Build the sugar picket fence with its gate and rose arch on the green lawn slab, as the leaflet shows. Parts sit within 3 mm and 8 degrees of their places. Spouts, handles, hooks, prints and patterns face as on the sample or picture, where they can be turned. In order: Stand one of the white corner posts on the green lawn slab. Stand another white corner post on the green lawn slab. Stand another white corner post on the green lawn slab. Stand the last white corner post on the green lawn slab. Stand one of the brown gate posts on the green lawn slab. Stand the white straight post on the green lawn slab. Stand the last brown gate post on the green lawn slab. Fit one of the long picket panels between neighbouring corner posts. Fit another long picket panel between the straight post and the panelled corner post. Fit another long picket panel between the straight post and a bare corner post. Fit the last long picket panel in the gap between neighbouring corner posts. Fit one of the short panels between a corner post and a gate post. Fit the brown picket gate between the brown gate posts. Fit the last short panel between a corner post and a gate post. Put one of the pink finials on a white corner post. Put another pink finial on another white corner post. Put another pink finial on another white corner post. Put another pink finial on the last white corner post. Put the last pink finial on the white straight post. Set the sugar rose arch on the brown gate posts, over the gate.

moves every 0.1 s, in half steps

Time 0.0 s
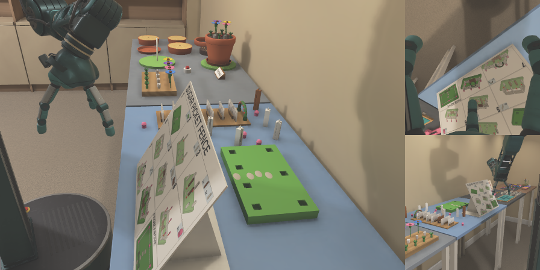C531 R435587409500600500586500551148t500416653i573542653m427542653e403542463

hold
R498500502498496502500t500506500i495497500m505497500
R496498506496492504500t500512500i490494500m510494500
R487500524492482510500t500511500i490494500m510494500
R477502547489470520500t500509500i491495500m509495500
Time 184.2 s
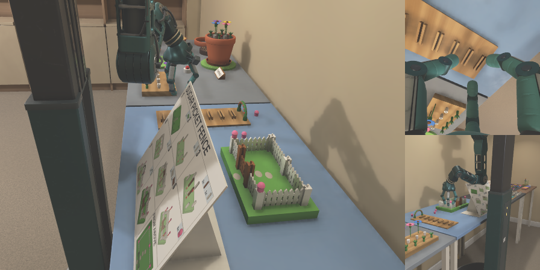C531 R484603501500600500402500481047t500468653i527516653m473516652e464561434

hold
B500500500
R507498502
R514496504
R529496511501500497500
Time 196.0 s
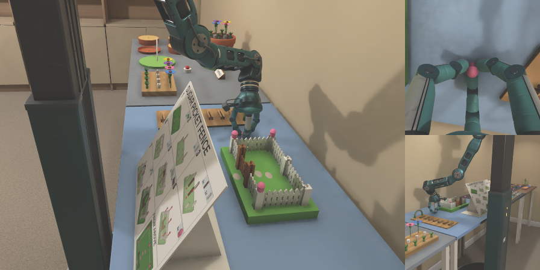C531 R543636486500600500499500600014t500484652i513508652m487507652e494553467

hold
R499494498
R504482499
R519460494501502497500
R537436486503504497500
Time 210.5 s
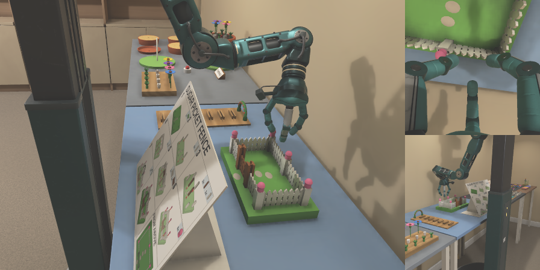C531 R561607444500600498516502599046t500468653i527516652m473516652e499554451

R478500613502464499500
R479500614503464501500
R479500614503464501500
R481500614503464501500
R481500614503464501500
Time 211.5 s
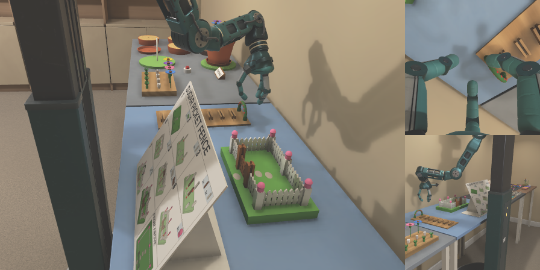C531 R550608504500600499453501588046t500469653i527516652m473516652e495550474

R483524596502470499500
R485534581503474501500
R490538560503482501500
R492534540502488499500
R496524520502492499500
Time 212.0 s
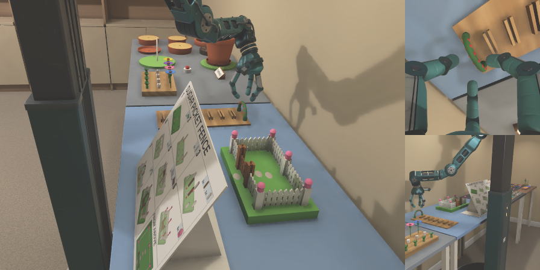C531 R547615523499600500436500577046t500469653i527516652m473516652e496544486

R500514506
R500508500
hold
hold
hold
R499508498t500506500i496498500m504498500
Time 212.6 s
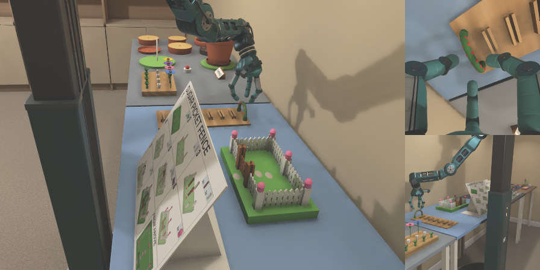C531 R546618525500600500435499576046t500469653i527516652m473516652e497543487

R499518498t500512500i491495500m509495500
R500524500t500512500i490494500m510494500
R501522502t500513500i490494500m510494500
R500516500t500506500i491495500m509495500
R500510500t500505500i496498500m504498500
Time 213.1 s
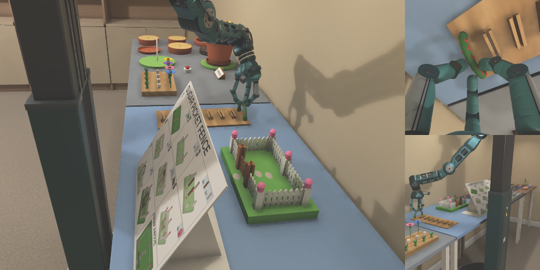C531 R546623525500600500435499576020t500483653i517510652m483510652e498541489

Rt500501500i499500500m502499500
Rt500505498i496497497m503498498
Rt500506497i492495496m506497497
hold
Rt500506497i492495496
Rt500504498i494496497m503498498
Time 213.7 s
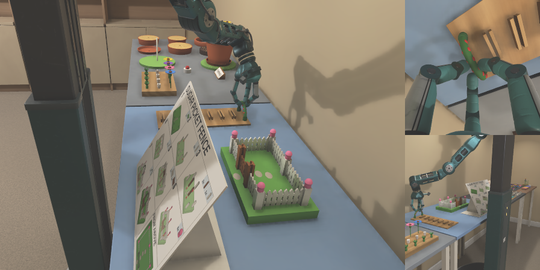C531 R546624525500600500435500576014t500487652i515509652m488507651e498541489

R500496500t500503499i495496498m502499499
R499488498
R500474494i494496497m502500499
R499458484i493495497
R497440465
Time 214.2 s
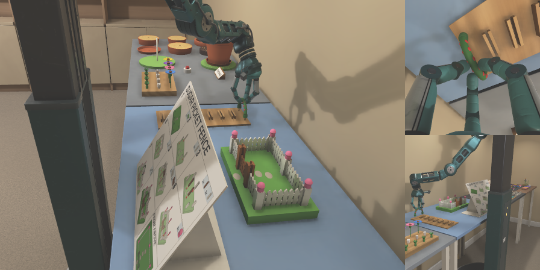C531 R546619523500600500434500576014t500487652i516509653m488507651e496545485

R494430443
R491426423500502500500t500504498i493495496m503499499
R490426406t500505498i492494496m504499499
R489436392i492494496m504499499
R488452386498500501500i492494496m504499498
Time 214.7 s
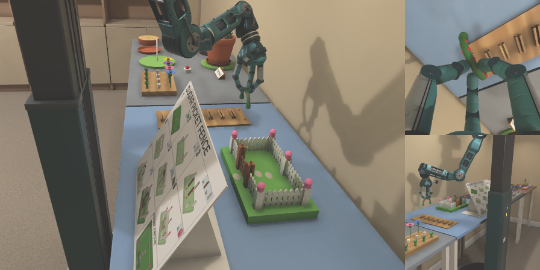C531 R544600503500600501435499576013t500487652i515509652m488507652e488555469

R487470384i492494496m504499498
R489482386i492494496m504499498
R489494386498502501500i492494496m504500499
R488498386i492494496m504500499
R488500386i492494496m504500499
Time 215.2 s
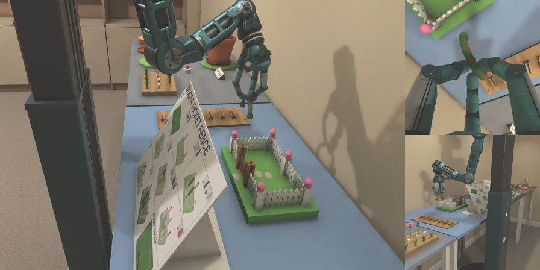C531 R541596472500600501436499577013t500487652i515509652m488507652e477560452

R488500386i492494496m504500499
R489502386i492494496m504500499
R488502388t501504498i492494495m504500498
R488500388497502499500t501504498i492494495m504500498
R489500392t501504498i492494495m503500498
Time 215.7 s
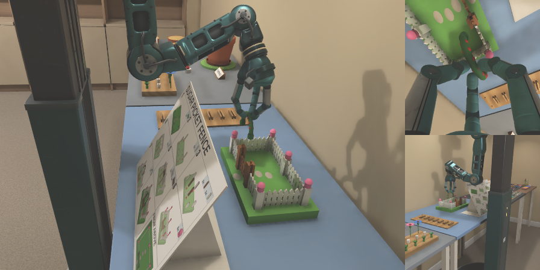C531 R538596442500600500436499577013t500487652i515509652m488507652e466562445

R492500406t501504498i492494496m503500499
R491502421t501504498i492494496m503500499
R493504441t501504498i492494496m503501499
R496504461t500503499i494495497m502501500
R499504479i494495497m502501500
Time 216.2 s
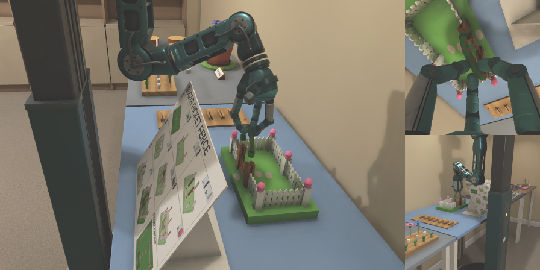C531 R536597423500600500436500577014t500487652i515509652m487507652e463562445

Ri494495497m502501500
Ri494495497m502501499
R500500500i494495497m502501499
Ri494495497m502501499
Ri494495497m502501499
